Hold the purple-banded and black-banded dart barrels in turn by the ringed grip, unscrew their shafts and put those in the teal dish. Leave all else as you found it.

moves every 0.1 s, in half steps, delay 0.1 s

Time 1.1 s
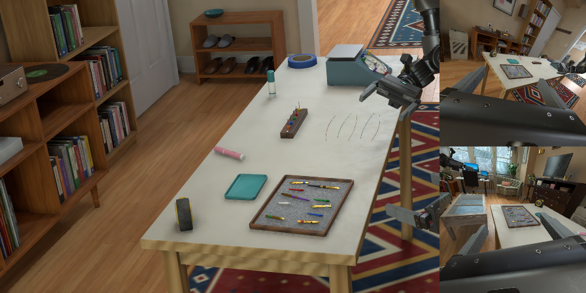C523 R585681708437509423425467558110e631612771 L567658545444511582581487557110e669633497

hold
R495502496504500499500 L498502512
R486504491511500500500 L493504530498500499500
R474506484519498501500 L489506553494500500500
R461508477528496500500 L484508577492502499500
R456510473534496500500 L482512591492502499500
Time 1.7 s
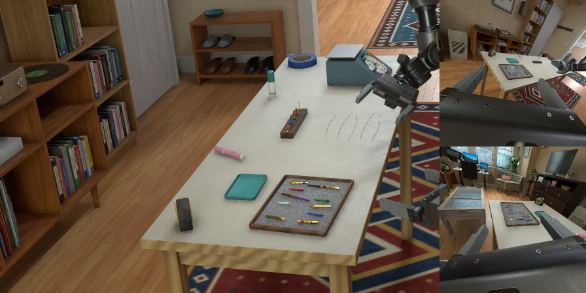C523 R578683703438522425424458550110e624607771 L564660558445515582582489557110e667635500

R455512471537494499500 L479512599492502499500
R455510471537492499500 L480512601490502498500
R453510470537490499500 L482512602490502498460
R453510470537490499500 L480512601492500499460
R453510470537490499500 L480512601492500499460
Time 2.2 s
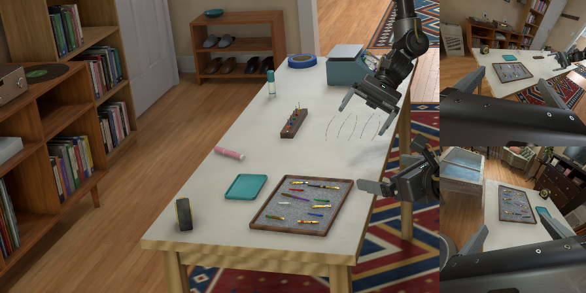C523 R567686696443545431421446530110e610598770 L559663583446521581582493556103e658641511

R455510471536488496500 L480512601489502500460
R455510471536486496460 L480512601489502500460e458514561
R455510473536484496460 L480512601490502498460e459512566
R455508473534484495460 L482512602490502498460
R455508473534484495460 L481510599490502498469
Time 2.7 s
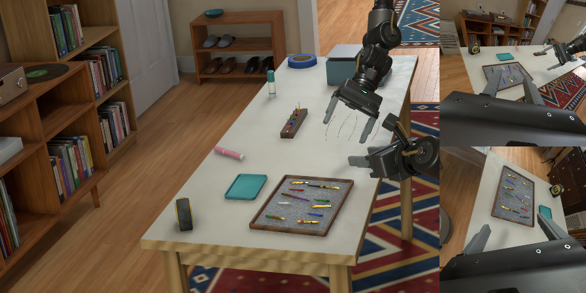C523 R553689687454569444418443498077e603595767 L553667613448530580584498555024e646644528

R455510471534482493460 L481510593492502499500
R455510473532482493466 L486508580494502500500
R455508473533482491500 L489508560494500500500
R457508472531480490500 L494504534496500499500
R457508472531478490500
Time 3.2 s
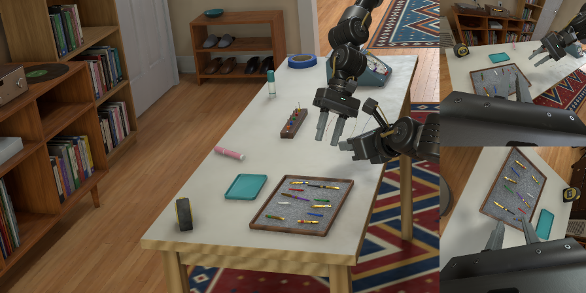C523 R541691680467585460418453468036e596608759 L549669630449534579584500554014e638643541

R459508472531478490500
R456508473532478488500
R459508472530478488500
R461510473526478488500e422504416
R465514474524480487500e416466422
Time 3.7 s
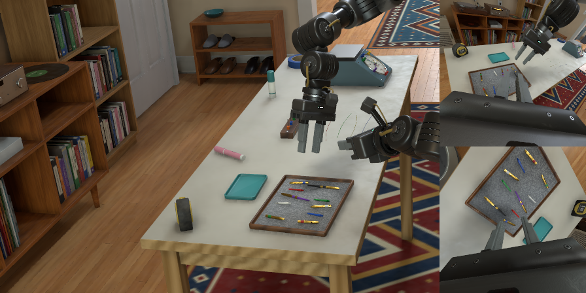C523 R531693673481595476423470443036e578618739 L550669629449534579584500554014e638643541

R467516479521482489500e416440427 L500500500
R468518482519484490500e421430424
R470524483519484490500e430432417
R471530485517484489500e437440405
R471536487517484489500e449454396
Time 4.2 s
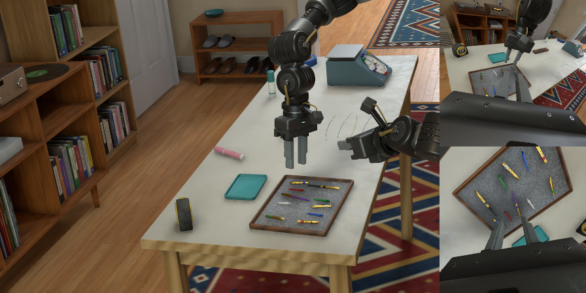C523 R521701667495600492432491427036e558601716 L549669629449534579584500554014e638643541

R474534488516486491500e462468399
R478530490514488492500e474482407
R485520494e487492442
R494508498503496499500e494496475
hold
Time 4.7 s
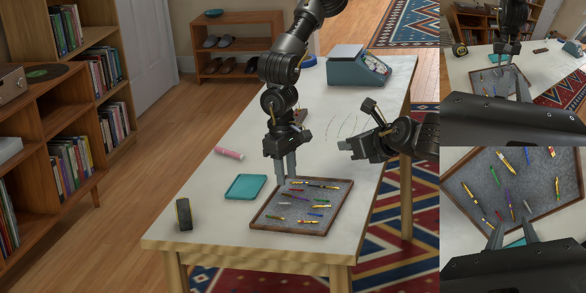C523 R517706665500600500438500422036e552597697 L549669629449534579584500554014e638643541

hold
R503516497500502500482
R505532491
R508540490
R507538494
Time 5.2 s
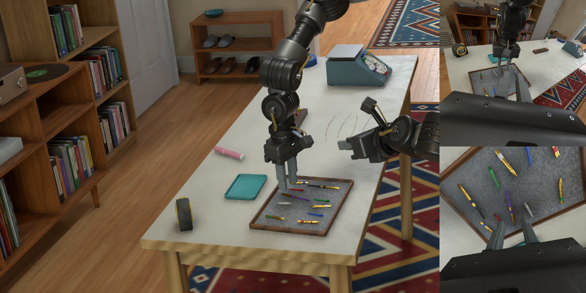C523 R518713663500600500437500422018e553601695 L549669629449534579584500554014e638643541

R506530496
R503520499
R501512498
hold
hold
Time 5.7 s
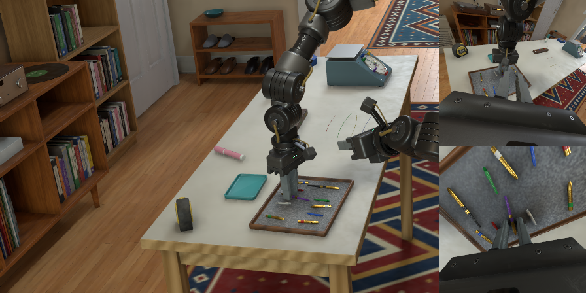C523 R519717663500600500437500422018e554605692 L549669629449534579584500554014e638643541

R502500501500500500482
hold
R500500500
hold
hold
hold
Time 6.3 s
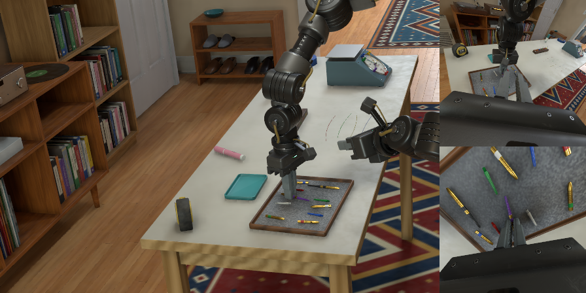C523 R519717663500600500437500422006e554605692 L549669629449534579584500554014e638643541

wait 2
R500484500
R503464499
R508440495495506502500
R516428491489510502500 L502500501496502505500
R524428486480514503500 L502498501484510526500
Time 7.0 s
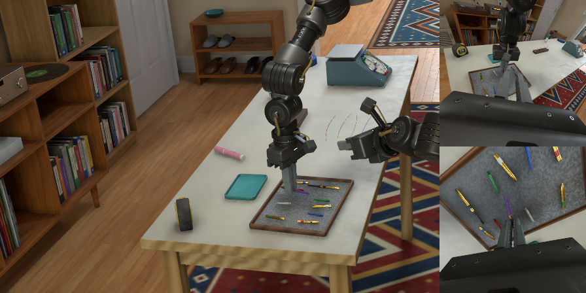C523 R520708662499600497435497424006e553596701 L549669629449534579584500554014e638643541

R529436479475520504500 L500498500469522550500
R532444476473522503500 L500498500455530571500e475462470
R532448476471520502500 L500500500449534581500e462436458
R530450477472518500500 L501500498454532573500e454422462
R530452477475518499500 L500500500461526560500e447412476
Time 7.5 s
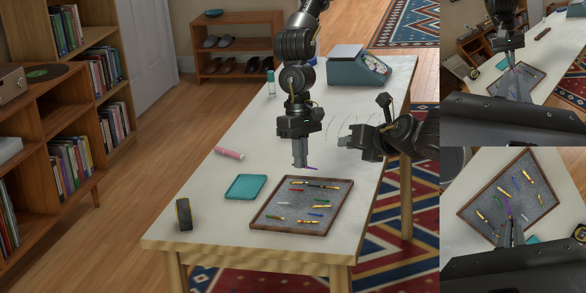C523 R528692657493597475423479439006e558590721 L549669630449534579576561523014e630630533

R529452479475518499500 L494506511475516538500e452430502
R527454480475518499500 L485510522490508516500e464460527
R523462485479514499500 L483514530e474484542
R517472489484510498500 L482514532e480490544
R509486493 L488510521e486494531
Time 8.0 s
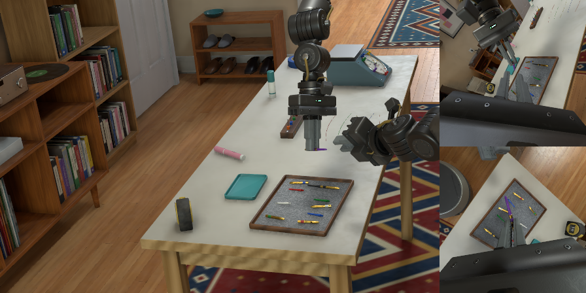C523 R535680652489590457415469457006e564588733 L546671634450534579561579505014e621619539

R504496495
R501500498500500500500
hold
L500500500
L494502511
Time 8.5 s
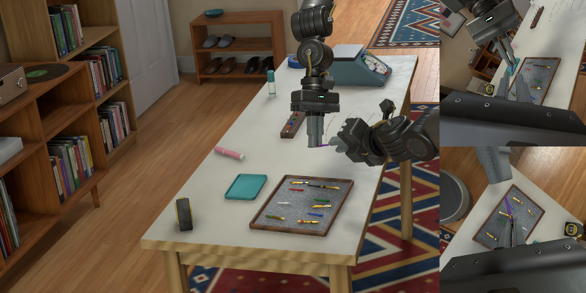C523 R535679651488589455415468459006e564589734 L545672636449534579561579505014e620619541

L489506519e490494526
L485508522e488494534
L485508522e489496534
L489508519e490496533
L489506517e493498530
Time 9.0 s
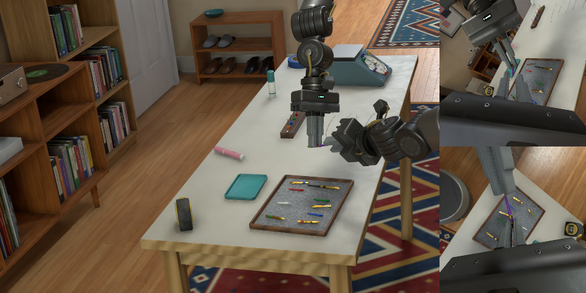C523 R535679651489589455415468459006e564589734 L542674641450534579561579505014e617618549

L492502510e498500518
L499502504e500502506
hold
L501500498500500500486
hold
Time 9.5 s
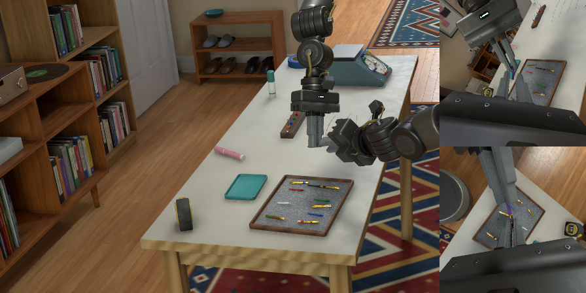C523 R535679651489589455415468459006e564589734 L541674643449534579561579505014e617618552

L500500500
hold
L500500500503498499500
L500500500517488476500
L502500501535476445500
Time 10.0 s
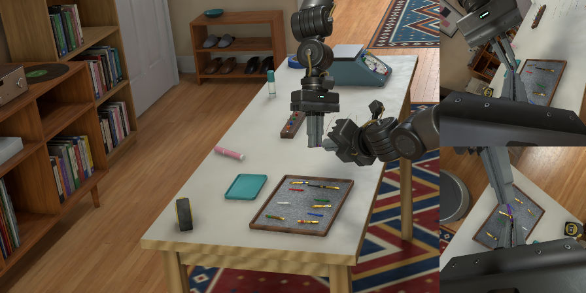C523 R535679651488589455415468459006e564589734 L541675643449534579566574511003e618620551

L500498500547468424500
L500498500554464416500
L500500500557462414500
L500500500557462414500
L500500500555462414500
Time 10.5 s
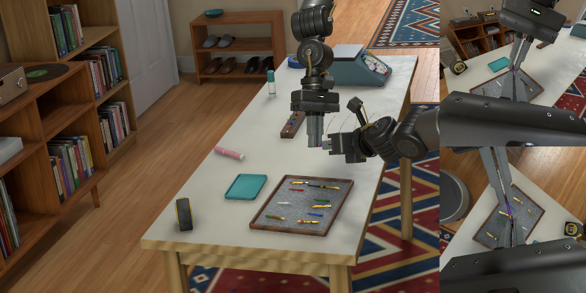C523 R535679651488589455415468459006e564589734 L541675643449534579583494556003e623628551

L500500500555462414500
L500500500556462412500
L500500500556462412500
L500498500558462412500
L499500502558462412500
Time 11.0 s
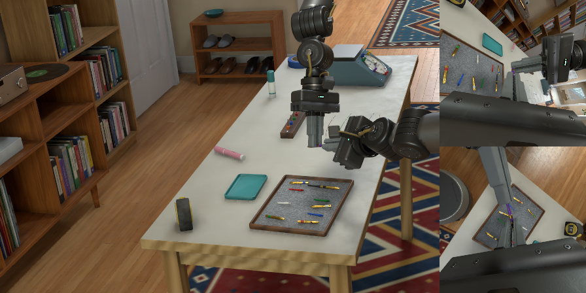C523 R535679651488589455415468459006e564589734 L541674643449534579530421553003e628637555

L499500502555462414500
L500500500555462414500
L500500500556462412500
L498500499556462412500
L498500499556462412500
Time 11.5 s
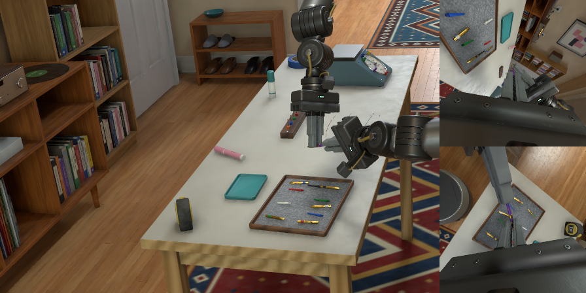C523 R535679651488589455415468459006e564589734 L541674643449534579446416502003e633643562

L500500500556462412500e509512527
L500500500556462412500e505506515
L500500500556462412500e501502504
L500500500555462414500e500500500
L500500500555462414500e499500502
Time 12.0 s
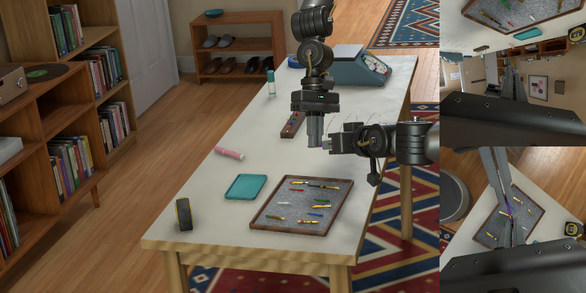C523 R535679651488589455415468459006e564589733 L541674643449534579415493448003e634644566

L500500500556462410500e498498499
L500500500556464412500e496498499
L500498500556464412500e499500502
L501498498556462412500e501500498
L503498499556462412500e501502496
